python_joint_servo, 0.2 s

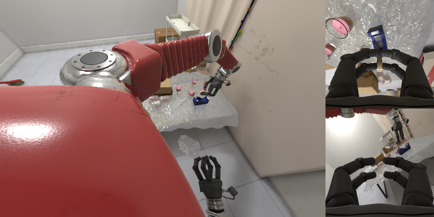R joints 28 18 -49 98 125 -32 13, 416 141 178, 20 97 13, 80 -8 -60, 16, tips 18 -16 131, 18 16 130, -18 16 130, -18 -16 130. L joints -65 147 29 35 137 -69 59, 656 537 118, -26 10 -96, -36 -93 0, 0, tips 18 8 130, 18 -5 130, -18 -13 130, -18 13 131. Torso joints 50. Camera 206 71 697, 15 57 -81, 97 -25 0
right.servo_j([0.481, 0.310, -0.851, 1.715, 2.182, -0.561, 0.220])
right.gripper.move(0.016)
right.move_thumb(0.018, -0.016, 0.131)
right.move_index(0.018, 0.016, 0.130)
right.move_middle(-0.018, 0.016, 0.130)
right.move_ring(-0.018, -0.016, 0.130)
left.servo_j([-1.136, 2.562, 0.509, 0.614, 2.388, -1.202, 1.026])
left.gripper.move(0.000)
left.move_thumb(0.018, 0.008, 0.130)
left.move_index(0.018, -0.005, 0.130)
left.move_middle(-0.018, -0.013, 0.130)
left.move_ring(-0.018, 0.013, 0.131)
torso.move(0.050)

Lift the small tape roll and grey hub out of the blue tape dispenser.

right.servo_j([0.482, 0.310, -0.852, 1.716, 2.182, -0.560, 0.221])
left.servo_j([-1.120, 2.546, 0.511, 0.673, 2.347, -1.158, 1.140])
left.move_thumb(0.018, 0.007, 0.129)
left.move_index(0.018, -0.002, 0.128)
left.move_middle(-0.018, -0.009, 0.129)
left.move_ring(-0.018, 0.010, 0.129)
